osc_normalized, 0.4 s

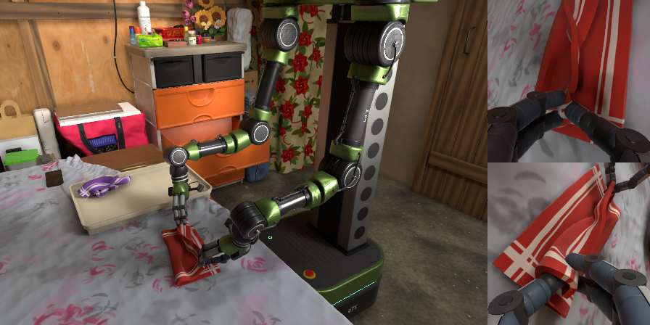R 570 -80 522, 30 72 -63, 41 50 76, 0, tips 0 -5 145, 12 5 146, -12 6 146. L 576 131 508, 59 -51 -63, -74 -3 -67, 0, tips 0 5 144, 12 -11 146, -12 -12 147. Base. Camera 877 875 1192, -46 -79 -41, -86 51 0

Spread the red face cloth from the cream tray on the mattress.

[0.071, 0.013, 0.045, -0.128, -0.262, 0.309, 1.00, 0.000, 0.000, 0.000, 0.000, 0.000, 0.000, 0.000, 0.000, 0.000, 0.003, 0.000, 0.013, 0.000, 0.000, 0.000, 1.00, 0.000, 0.000, 0.000, 0.000, 0.000, 0.000, 0.000, 0.000, 0.000, 0.000, 0.000, 0.000]
